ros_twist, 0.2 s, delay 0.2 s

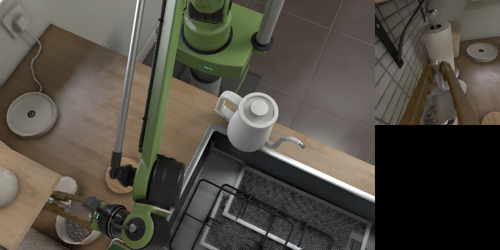R 836 -29 223, 15 -91 -39, -99 -16 0, 12. Camera 791 294 1004, -31 -16 -94, -45 90 -1

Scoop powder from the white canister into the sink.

twist: {linear: {x: 0.037, y: -0.027, z: -0.125}, angular: {x: -0.39, y: -0.18, z: 0.45}}
gripper: {position: 0.000}
